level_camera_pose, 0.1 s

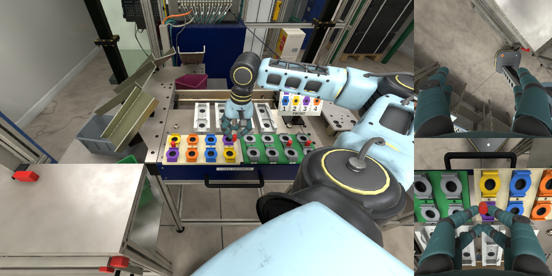R 94 428 413, -1 100 0, -100 -1 0, 10, tips 19 -13 130, 19 14 130, -19 6 128, -19 -7 128. L -530 56 -184, 0 100 0, 74 0 67, 112, tips 19 66 131, 19 -66 131, -19 -66 131, -19 66 131. Base. Head -42 48. Camera 504, 0 75 67, 100 0 0
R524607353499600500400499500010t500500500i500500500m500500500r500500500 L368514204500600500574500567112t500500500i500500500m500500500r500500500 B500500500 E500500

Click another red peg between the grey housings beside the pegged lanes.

R541607353500600500400500500000t500508497i500488496m500495498r500505498
